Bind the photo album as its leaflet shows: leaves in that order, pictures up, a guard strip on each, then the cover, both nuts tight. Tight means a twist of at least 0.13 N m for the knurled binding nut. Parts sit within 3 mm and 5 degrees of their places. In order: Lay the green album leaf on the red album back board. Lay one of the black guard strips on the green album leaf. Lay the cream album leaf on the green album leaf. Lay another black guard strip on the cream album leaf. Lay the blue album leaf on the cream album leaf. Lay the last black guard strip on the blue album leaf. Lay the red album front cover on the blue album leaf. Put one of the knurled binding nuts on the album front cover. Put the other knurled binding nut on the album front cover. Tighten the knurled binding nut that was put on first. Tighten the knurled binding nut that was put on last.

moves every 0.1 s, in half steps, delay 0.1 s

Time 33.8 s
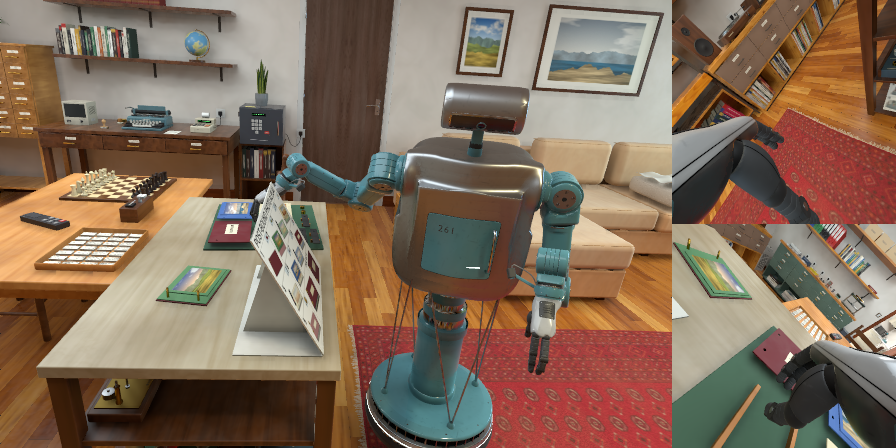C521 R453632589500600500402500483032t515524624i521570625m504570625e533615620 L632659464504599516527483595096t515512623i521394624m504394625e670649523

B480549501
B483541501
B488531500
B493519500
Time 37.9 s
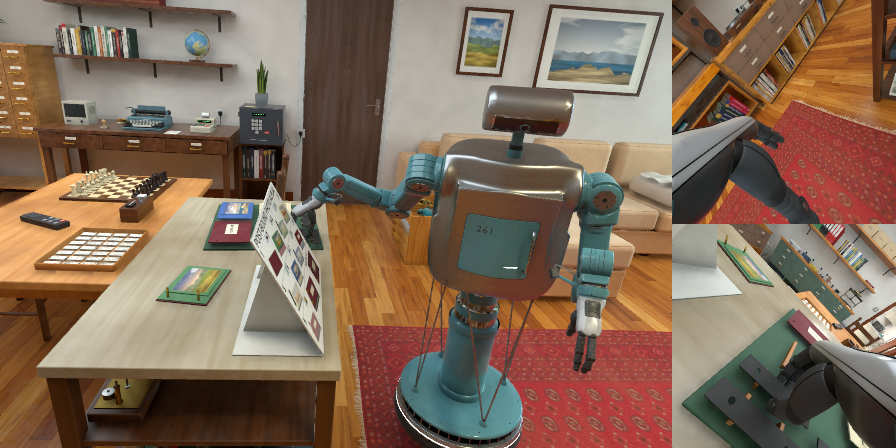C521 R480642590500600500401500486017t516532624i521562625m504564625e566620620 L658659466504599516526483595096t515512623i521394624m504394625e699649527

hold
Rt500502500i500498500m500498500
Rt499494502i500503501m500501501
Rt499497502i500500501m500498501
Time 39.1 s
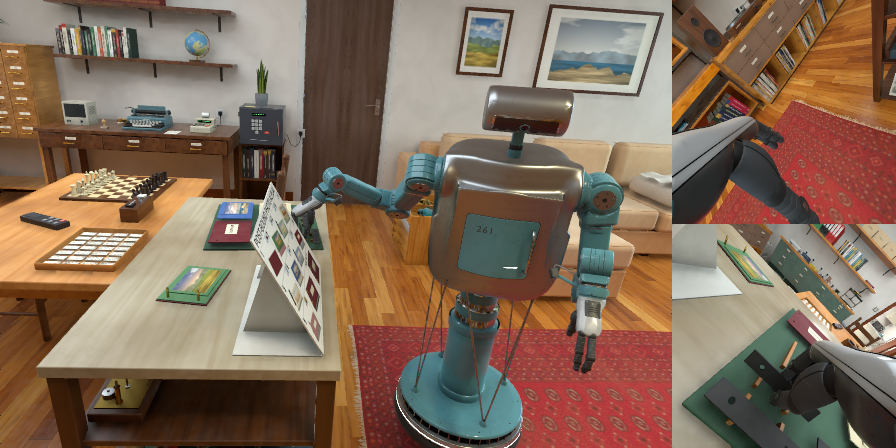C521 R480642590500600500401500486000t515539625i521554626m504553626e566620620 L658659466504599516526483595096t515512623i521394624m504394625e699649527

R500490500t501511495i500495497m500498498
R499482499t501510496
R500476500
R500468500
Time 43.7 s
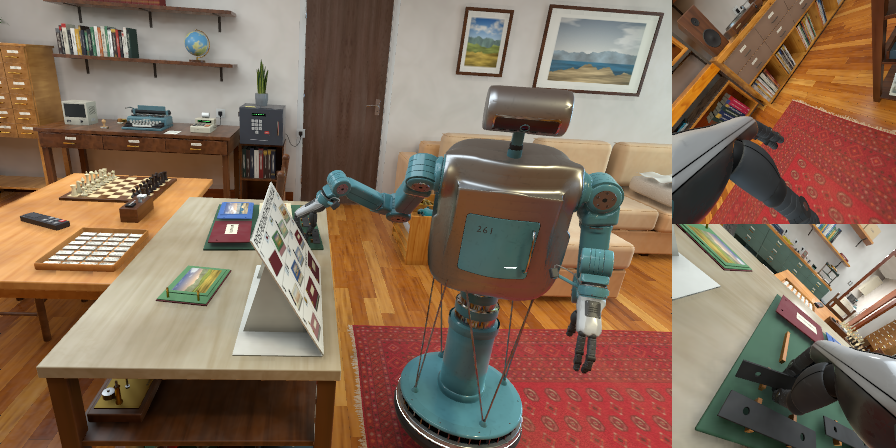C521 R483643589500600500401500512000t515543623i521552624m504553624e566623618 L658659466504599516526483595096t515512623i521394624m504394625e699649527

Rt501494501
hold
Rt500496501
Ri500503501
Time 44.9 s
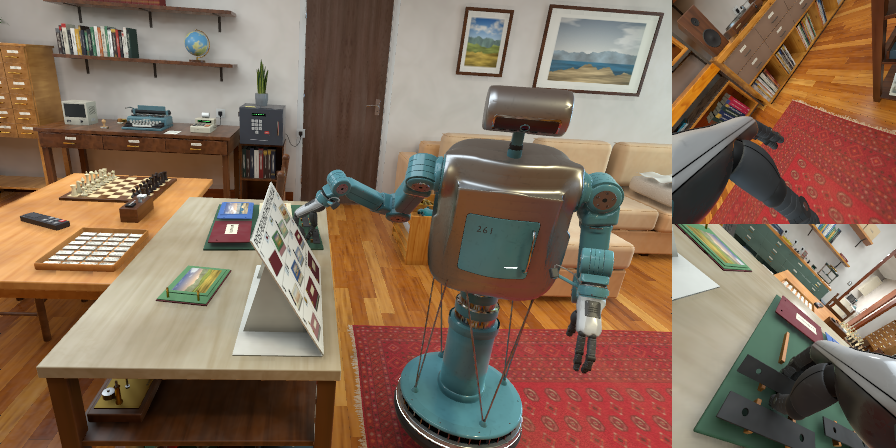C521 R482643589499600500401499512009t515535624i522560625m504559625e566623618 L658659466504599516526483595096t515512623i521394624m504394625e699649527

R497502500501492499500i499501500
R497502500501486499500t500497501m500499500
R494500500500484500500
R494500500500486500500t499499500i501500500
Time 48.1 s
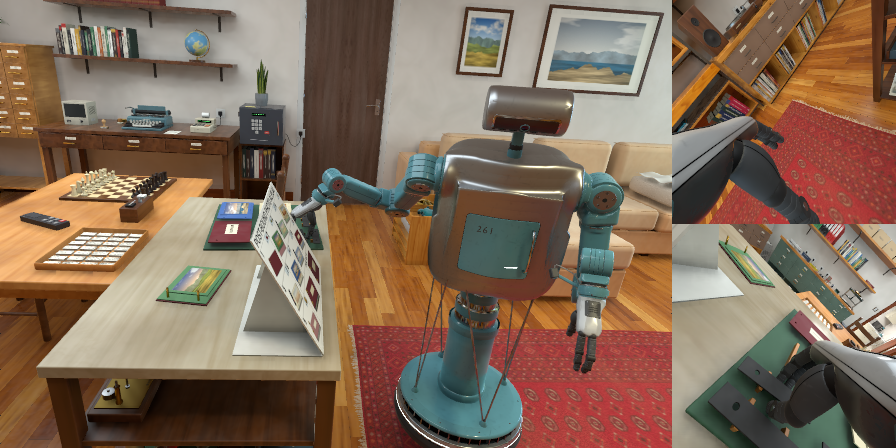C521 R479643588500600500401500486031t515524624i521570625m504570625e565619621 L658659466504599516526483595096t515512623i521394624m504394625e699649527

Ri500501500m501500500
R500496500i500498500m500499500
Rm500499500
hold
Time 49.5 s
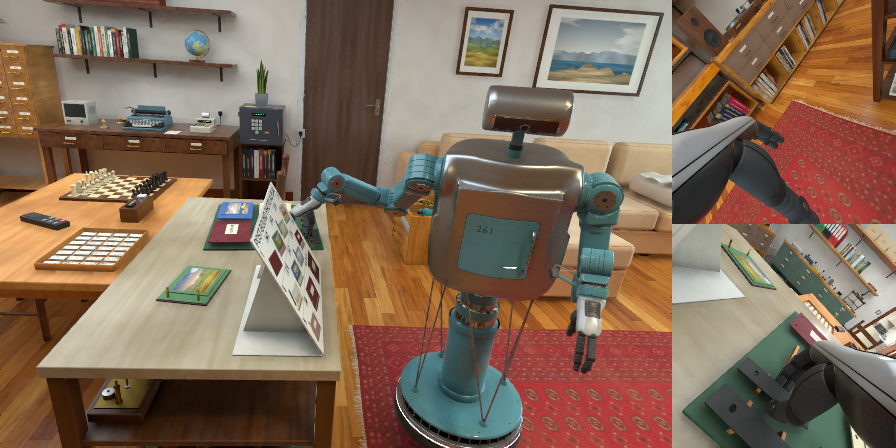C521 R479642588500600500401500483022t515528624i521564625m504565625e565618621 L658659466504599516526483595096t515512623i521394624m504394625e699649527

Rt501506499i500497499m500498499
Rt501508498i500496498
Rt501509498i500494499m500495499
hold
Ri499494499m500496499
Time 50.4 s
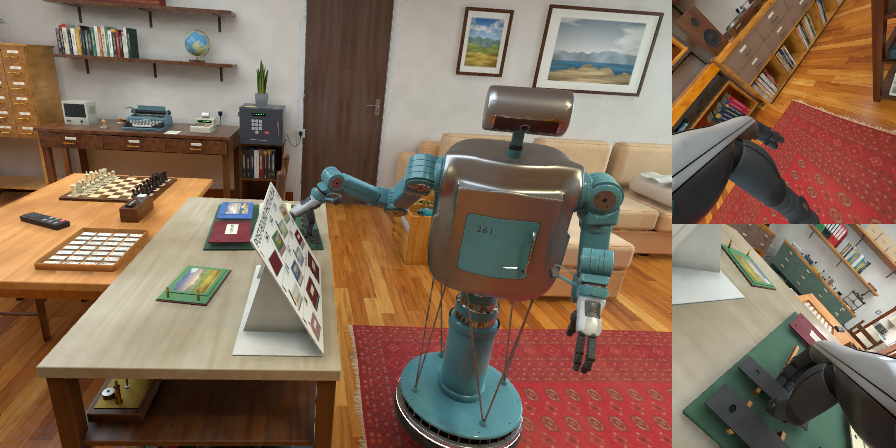C521 R479641588500600500401500483020t515529624i521563625m504563625e565618621 L658659466504599516526483595096t515512623i521394624m504394625e699649527

R500480500i500496499
R500472500t500509498
R500466500i500495499
R500468500
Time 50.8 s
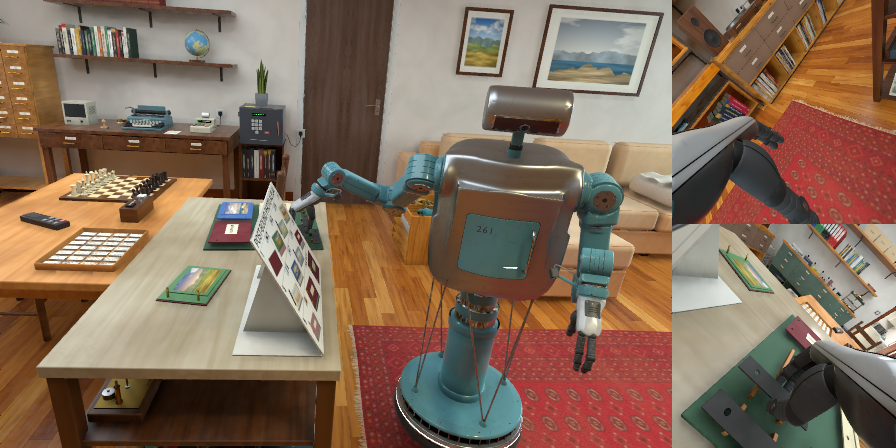C521 R479637588500600500401500483020t515529624i521563625m504563625e563616622 L658659466504599516526483595096t515512623i521394624m504394625e699649527

R500476500
R500484500
hold
hold
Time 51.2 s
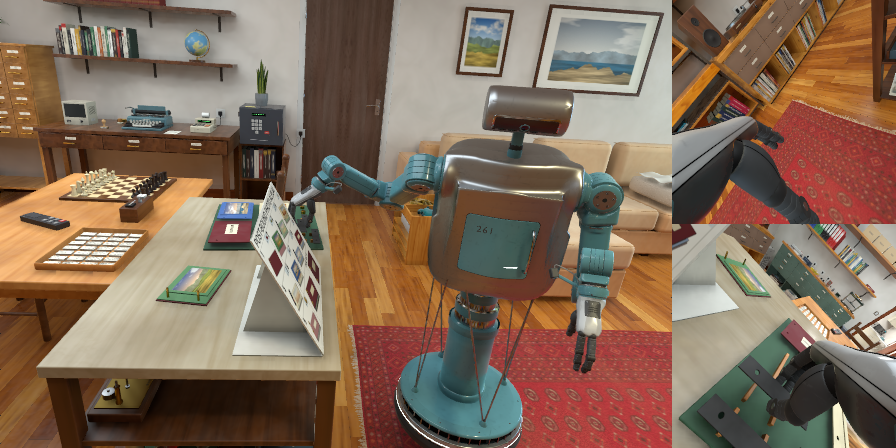C521 R479632588500600500401500483020t515529624i521563625m504563625e561614624 L658659466504599516526483595096t515512623i521394624m504394625e699649527

hold
B501496500
B505488500
B510476500
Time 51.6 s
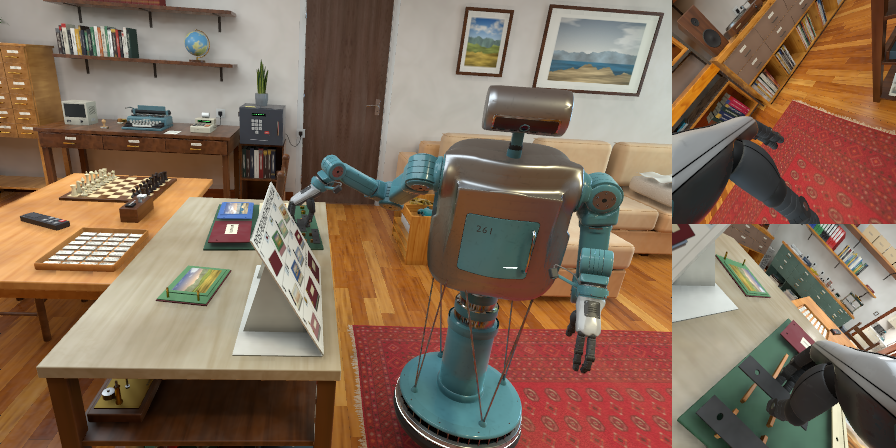C521 R478632588500600500401500483020t515529624i521563625m504563625e560614624 L657659466504599516526483595096t515512623i521394624m504394625e699649527

B514464499
B518455499
B521448499
B522444499
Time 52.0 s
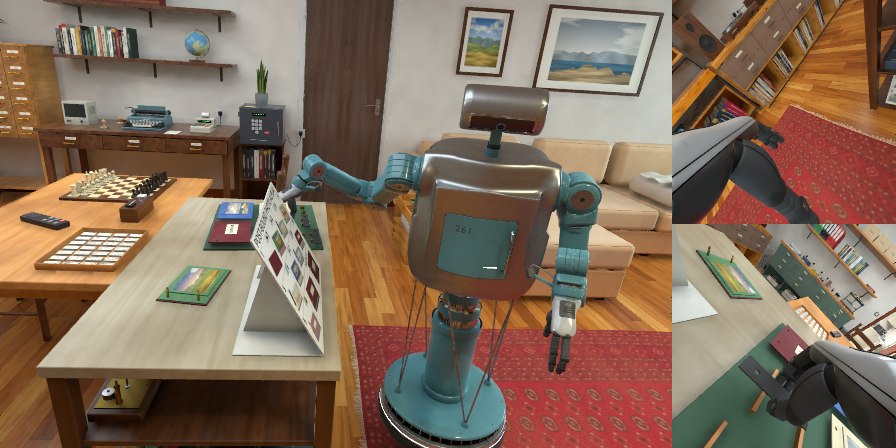C521 R460632587500600500401500484020t515529624i521563625m504563625e545614622 L639659464504599516527483595096t515512623i521394624m504394625e683649525

B522444499
B521446499
B519451499
B516460499
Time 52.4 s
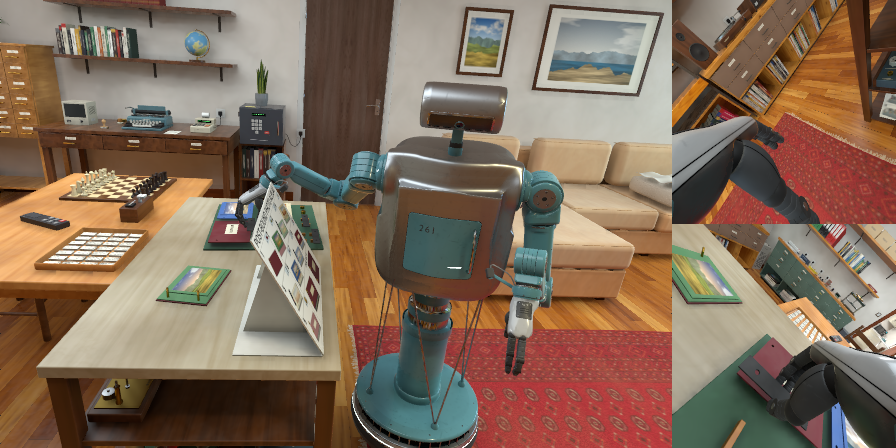C521 R434632584500600500401500484020t515529624i521563625m504563625e519614619 L612659461504599516527483595096t515512623i521394624m504394625e656649522

B512470499
B508482500
hold
hold
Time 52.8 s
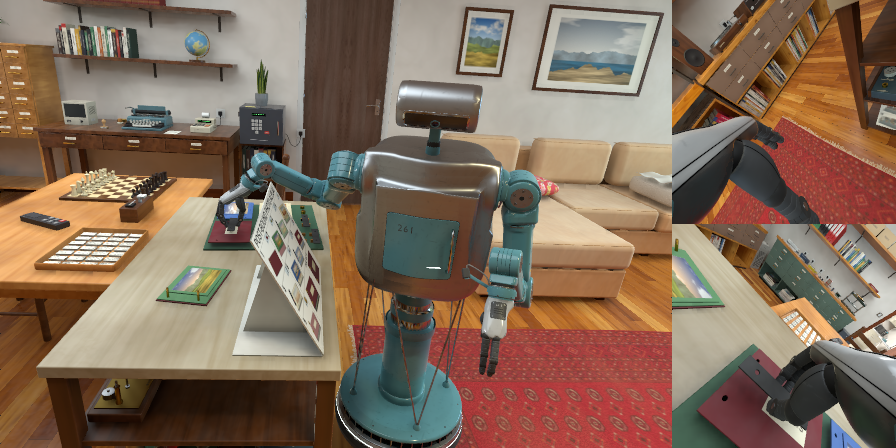C521 R421632583500600500401500484020t515529624i521563625m504563625e504614618 L599659460505599516527483595096t515512623i521394624m504394625e641649520

hold
hold
hold
hold
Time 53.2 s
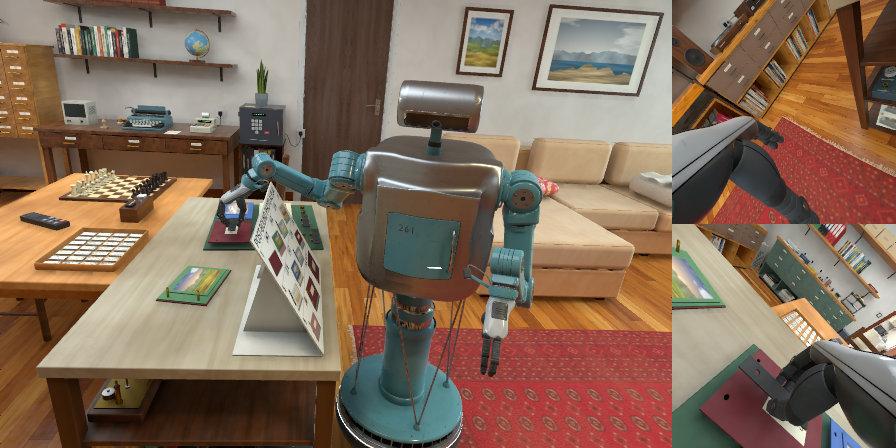C521 R422632583500600500401500484020t515529624i521563625m504563625e504614618 L600659460504599516527483595096t515512623i521394624m504394625e641649520

R500500497
R495500486500494500500
R491502470500486500500
R485502448501476501500t499508498
R481504431501470501500
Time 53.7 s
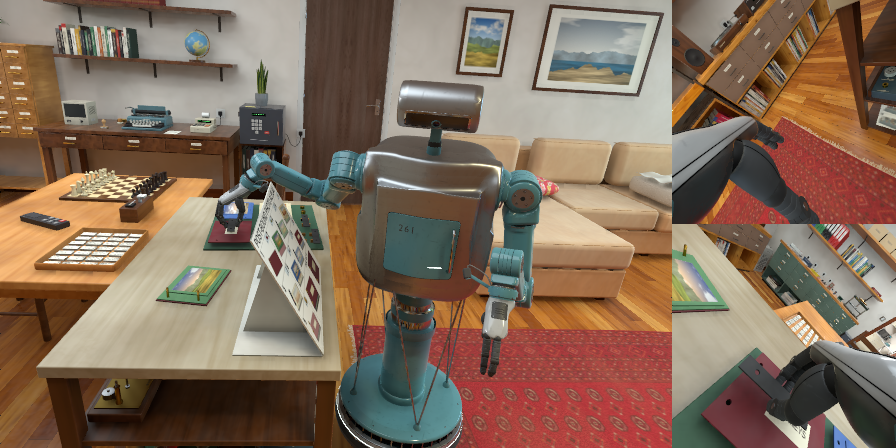C521 R421632580500600500402500479020t515529624i521563625m504563625e502614618 L600659460504599516527483595096t515512623i521394624m504394625e641649520

R475504420501466501500
R474504415500464500500
R474504415500462500500
R474504415500462503500
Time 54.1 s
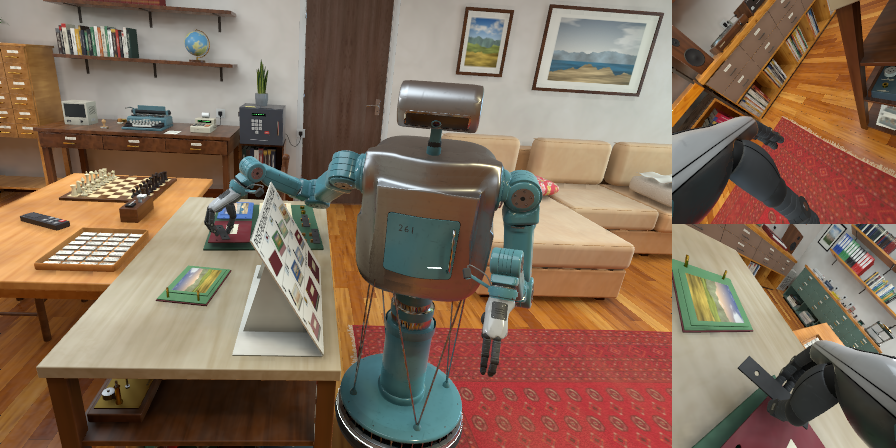C521 R416633564499600501410500457020t514529624i521563625m504564625e491613615 L599659460504599516527483595096t515512623i521394624m504394625e641649520

R476504414500462503500
R476504414501462501500
R474504415501462501500
R474504415499464501500
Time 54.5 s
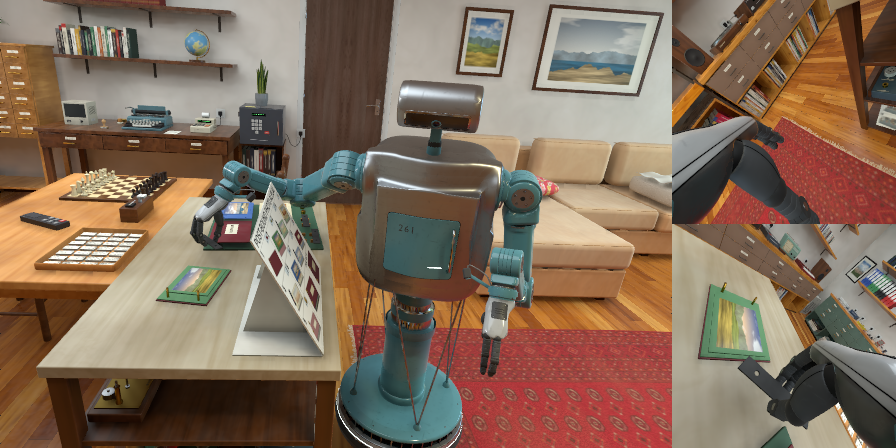C521 R411634546498600502425500433020t514529624i521563625m504564625e477611609 L600659460504599516527483595096t515512623i521394624m504394625e641649520

R476502414499464501500
R477504415501462501500t502507499i500496499
R476504417501462501500t501495502i500504502m500502501
R474504415499462501500i500505502
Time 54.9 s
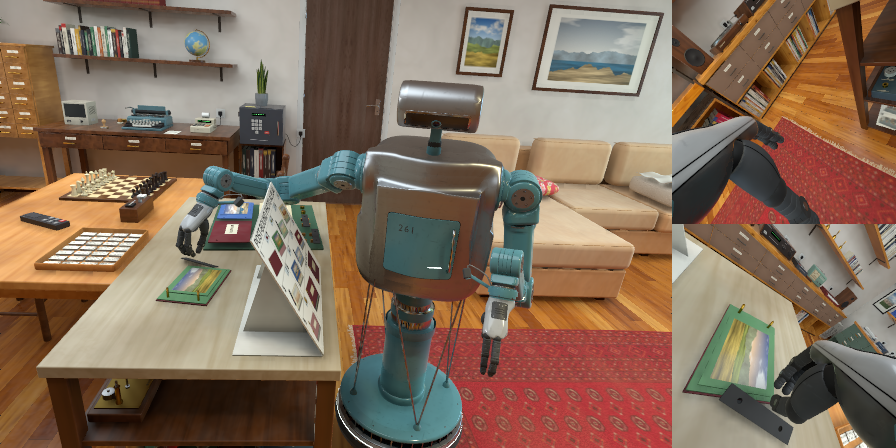C521 R406635528497600502446500416008t515536622i521558624m504561625e463607600 L600659460504599516527483595096t515512623i521394624m504394625e641649520

R474504415499462501500i500504501
R477504415500464503500m500501500
R477504418501464501500
R478502425501466501500e452442438
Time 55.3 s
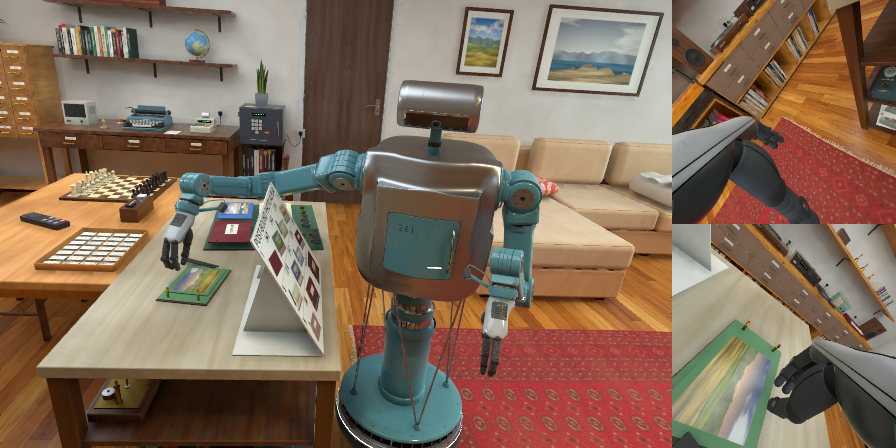C521 R401636510496600501472500404017t515531624i521563626m504563625e450600588 L599659460504599516527483595096t515512623i521394624m504394625e641649520

R483502443499476501500e464446452
R489502461499484501500e479464465
R494500481
hold
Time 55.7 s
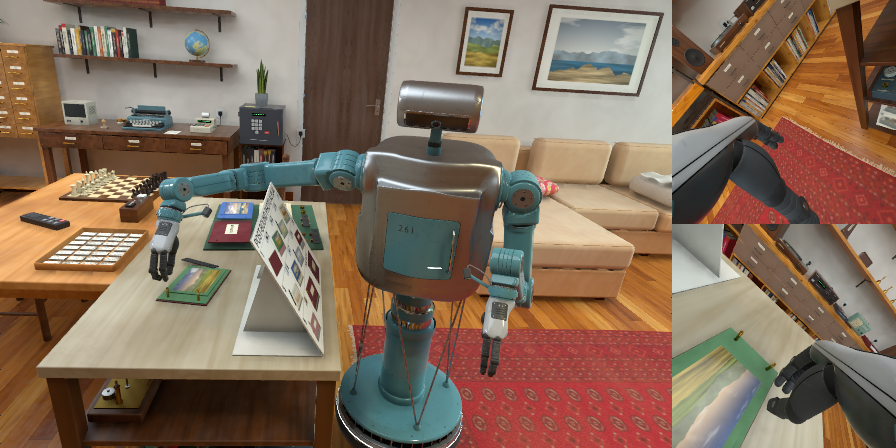C521 R397636497495600501490501400018t515530624i521563625m504563625e442589577 L599659460504599516527483595096t515512623i521394624m504394625e641649520

hold
R501502499
hold
R500500500500498500500
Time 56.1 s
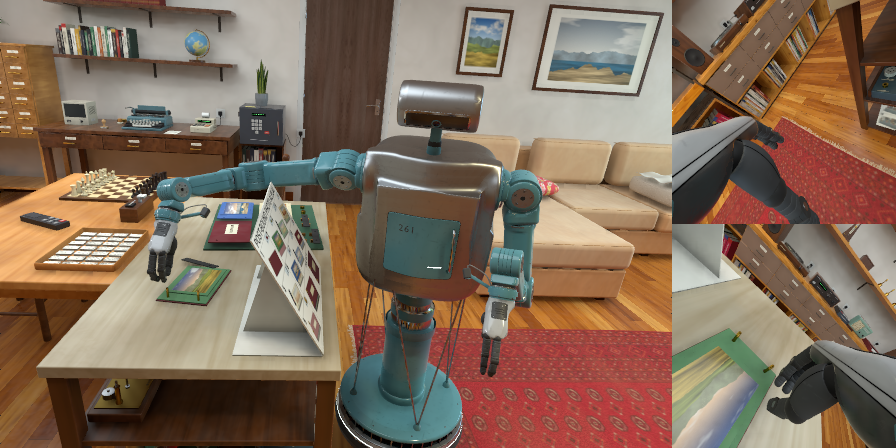C521 R397636496495600501491500400018t515530624i521563625m504563625e442588576 L599659460504599516527483595096t515512623i521394624m504394625e641649520

hold
hold
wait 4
R503500500
hold
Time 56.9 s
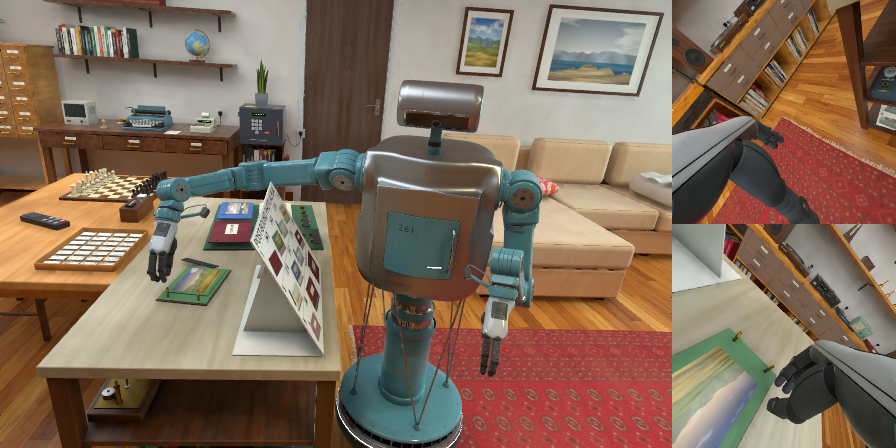C521 R397636496495600501492500400018t515530624i521563625m504563625e442588576 L600659460504599516527483595096t515512623i521394624m504394625e641649520

R500500500
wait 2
R505500517500504500500t500495500i500505500m500505500
R511500536499510499500t500491500i500509500m500509500
R518500562499516499500
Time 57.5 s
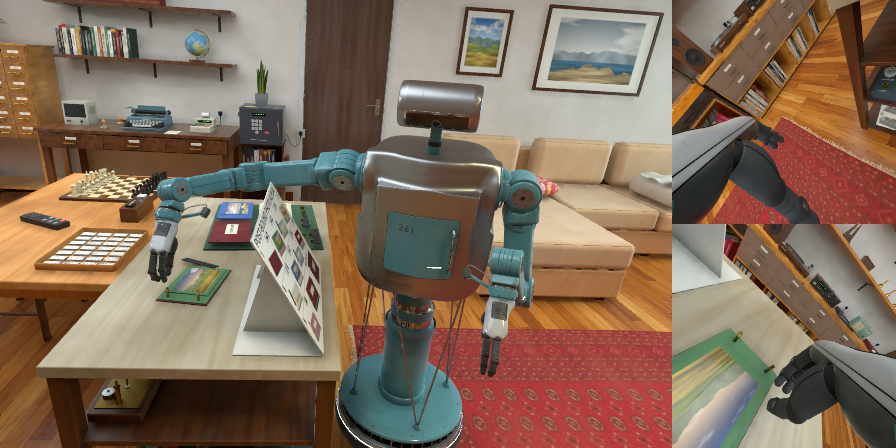C521 R397636497495600501491500400020t515529625i521564625m504564625e443590577 L600659460504599516527483595096t515512623i521394624m504394625e641649520

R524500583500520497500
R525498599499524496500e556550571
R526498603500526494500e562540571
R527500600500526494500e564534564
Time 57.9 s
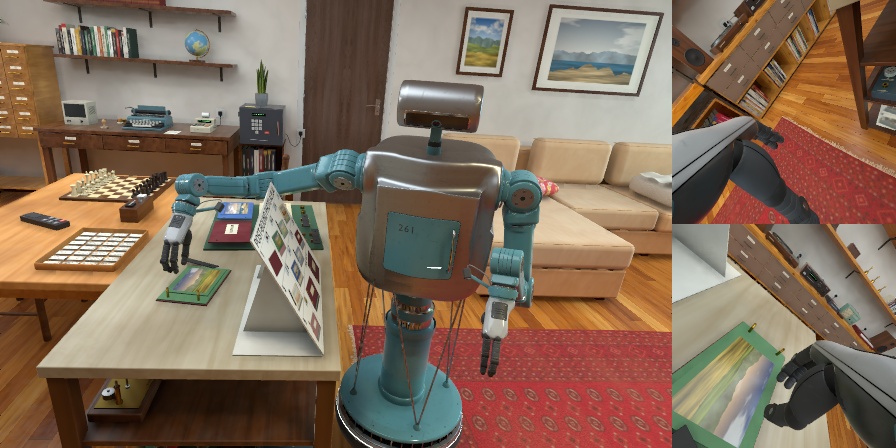C521 R402636513497600500477499403035t515522624i521572625m504572625e452601590 L600659460504599516527483595096t515512623i521394624m504394625e641649520

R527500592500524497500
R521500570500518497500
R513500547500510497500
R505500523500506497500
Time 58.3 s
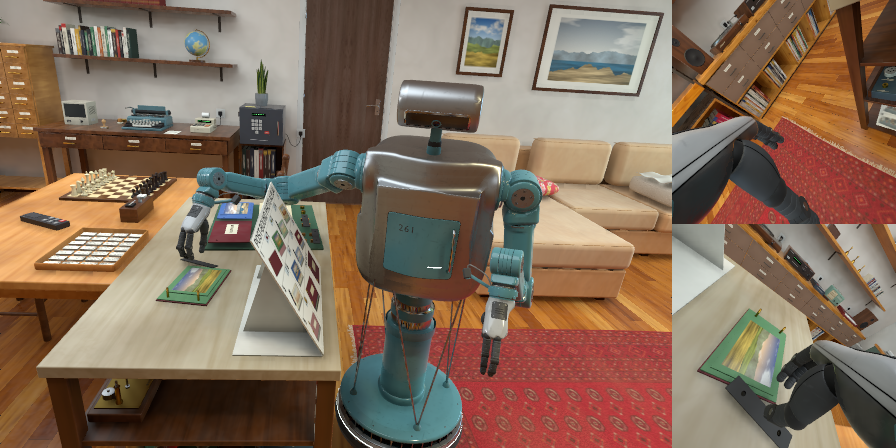C521 R407636533499600500460499408036t515522624i521572625m504572625e466608603 L600659460504599516527483595096t515512623i521394624m504394625e641649520

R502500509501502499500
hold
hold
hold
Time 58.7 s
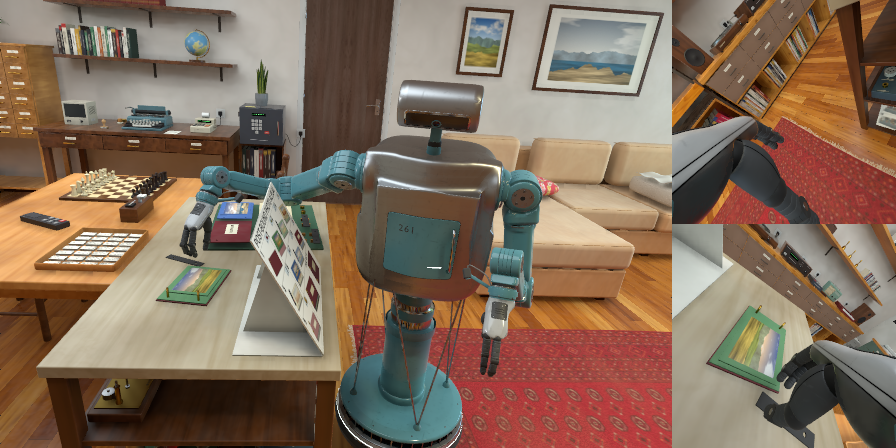C521 R408636535500600500459500409036t515522624i521572625m504572625e467608603 L599659460504599516527483595096t515512623i521394624m504394625e641649520

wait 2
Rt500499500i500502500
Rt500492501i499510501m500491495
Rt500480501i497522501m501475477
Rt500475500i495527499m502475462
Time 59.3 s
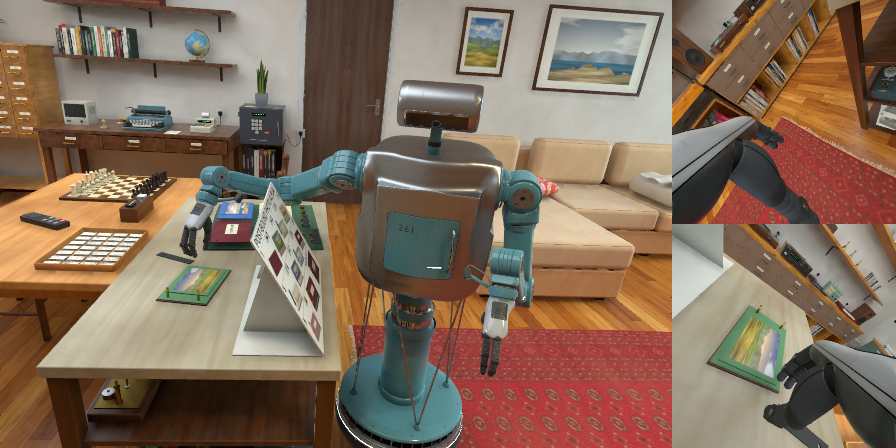C521 R408636535500600500459500409038t515519625i521575626m504570624e467608603 L600659460504599516527483595096t515512623i521394624m504394625e641649520

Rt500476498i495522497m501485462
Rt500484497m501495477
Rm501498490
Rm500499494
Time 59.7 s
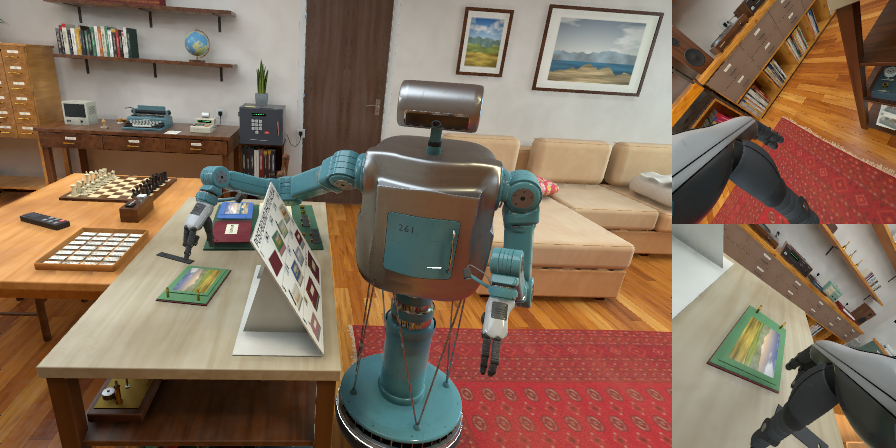C521 R408636535500600500459500409070t515490624i515605624m506544580e467608603 L600659460504599516527483595096t515512623i521394624m504394625e641649520

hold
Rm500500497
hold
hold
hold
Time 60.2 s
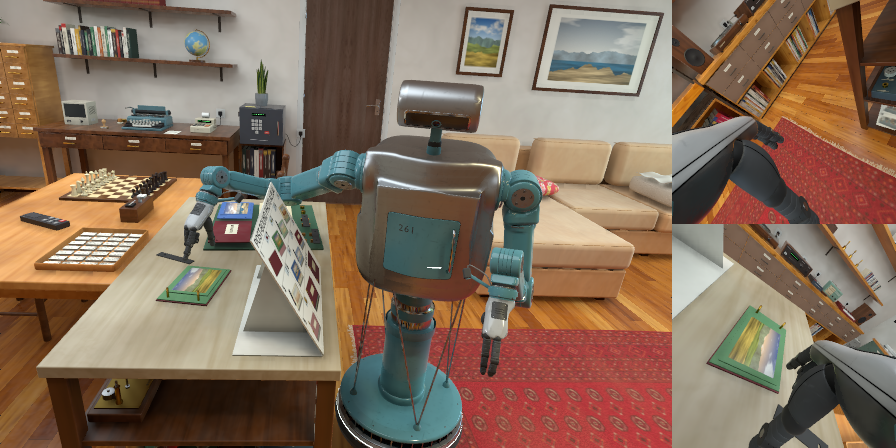C521 R408636535500600500459500409072t515488623i515605624m506543574e467608603 L600659460504599516527483595096t515512623i521394624m504394625e641649520

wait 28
R487502504t500511502i500495502
R471504510500498500500t500516501i500489501
R448506517500496500500t500515498i500489501
R432506521500496500500t500511493i500488496
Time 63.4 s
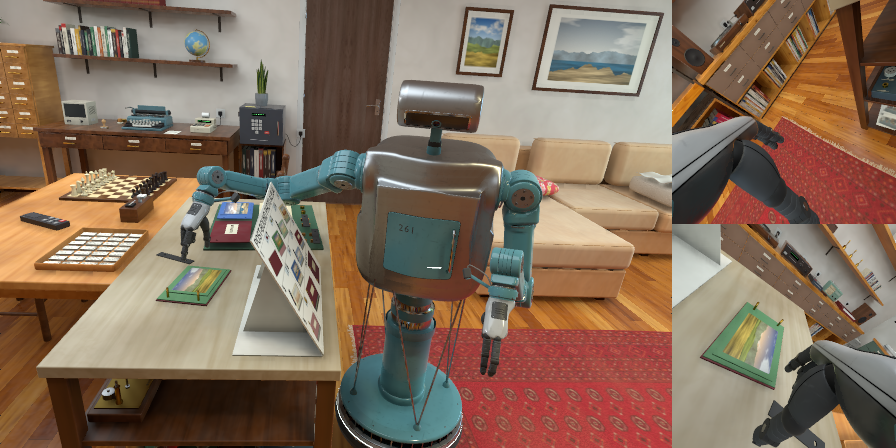C521 R404636537500600500460500408054t515500624i515596626m506543574e465608602 L600659460504599516527483595096t515512623i521394624m504394625e641649520

R425508525500496500500t501511486i500488489
R430508524500496500500t501510485i501487483
R444506519501496501500t501510489i501490487
R463504512t500505495i501491493
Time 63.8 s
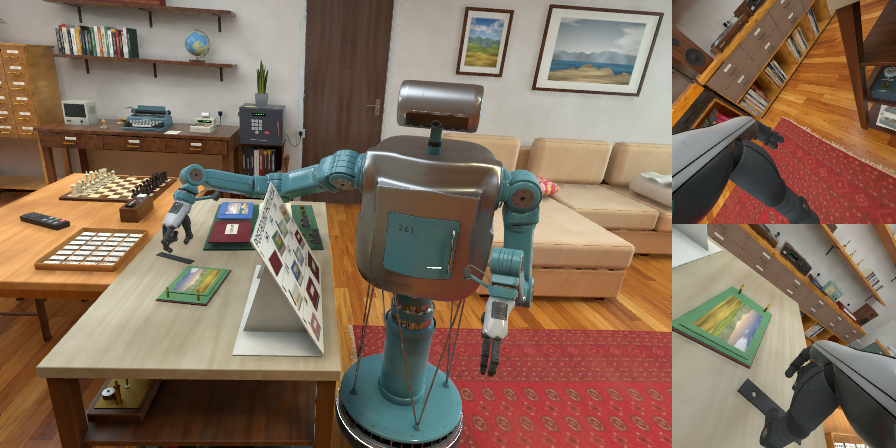C521 R389638542501600500463500407031t516515610i516579611m506543574e458604596 L599659460504599516527483595096t515512623i521394624m504394625e641649520

R481502506i500497498
Rt500502500
R499500501t500504499i500497499m500500499
R500500500500500500500t500501500i500498500m500501500
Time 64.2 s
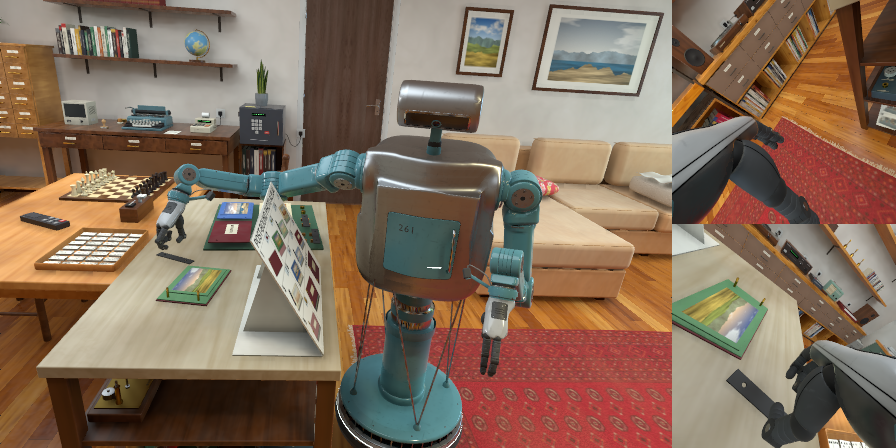C521 R385638543500600500463500407024t516519607i516574607m506543574e455602594 L600659460504599516527483595096t515512623i521394624m504394625e641649520

Rt500502499i500497499
R500500500t501507498i501493498m500500497
Rt500499500i500499500m500499500
Rt500499501i499503501m500500501
